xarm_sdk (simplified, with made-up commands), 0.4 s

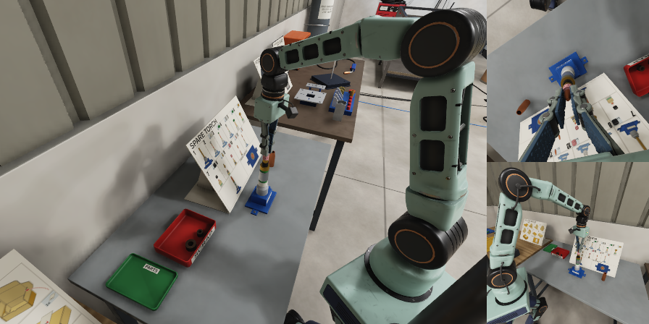R 490 84 246, 1 0 -100, -38 92 0, 11. Base. Camera -54 491 721, 68 -40 -62, -49 -87 3
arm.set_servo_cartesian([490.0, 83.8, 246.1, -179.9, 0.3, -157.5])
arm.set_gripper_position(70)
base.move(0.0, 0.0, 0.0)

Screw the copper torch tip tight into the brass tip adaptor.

arm.set_servo_cartesian([490.5, 84.6, 244.1, -180.4, 0.2, -168.8])
arm.set_gripper_position(1)
base.move(0.1, 0.1, 0.0)
